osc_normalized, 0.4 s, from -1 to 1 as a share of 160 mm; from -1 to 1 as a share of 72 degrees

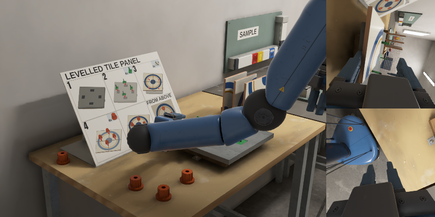R 280 -206 108, 8 22 -97, 94 -34 0, 28. L 534 211 91, 25 -93 -26, 0 -27 96, 78. Base. Camera -206 1079 579, 64 -69 -34, -74 -68 0

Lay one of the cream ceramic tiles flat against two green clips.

[0.000, 0.000, 0.000, 0.000, 0.000, 0.000, 0.39, 0.001, -0.034, -0.039, 0.000, 0.000, 0.000, -0.66, 0.000, 0.000, 0.000]
